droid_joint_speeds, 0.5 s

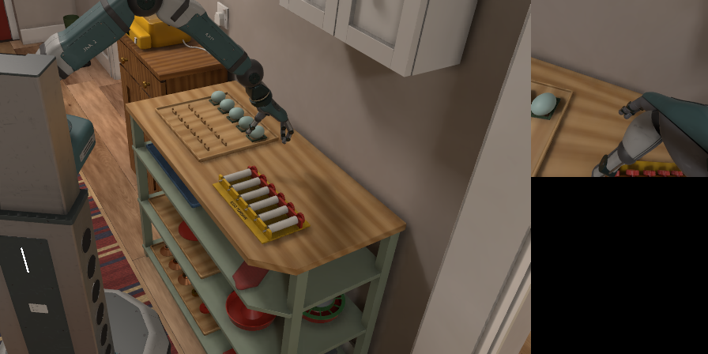R joints 65 46 90 19 19, 343 -550 119, 10 24 -96, 16 -96 -23, 96, tips 15 -10 124, 21 101 126, 4 103 125. Torso joints 633. Base. Camera -1063 -580 976, 81 2 -59, 6 -100 6

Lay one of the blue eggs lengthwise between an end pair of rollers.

[-0.41, 0.16, -0.16, -0.33, -0.45, 0.00, 0.000, 0.000, 0.000, 0.000, 0.000, 0.000, 0.000, 0.000, 0.000, 0.000, 0.000, 0.000, 0.000]
